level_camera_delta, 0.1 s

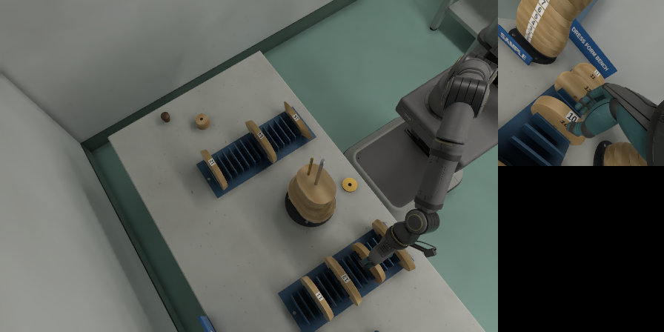R 289 1180 157, 0 100 0, -85 0 -53, 26, tips 13 20 105, 18 58 105, 4 58 105. Base. Camera 1302, -6 93 36, 100 6 0

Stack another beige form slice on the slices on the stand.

R500521500500500500499t500500500i500499500 B500500500
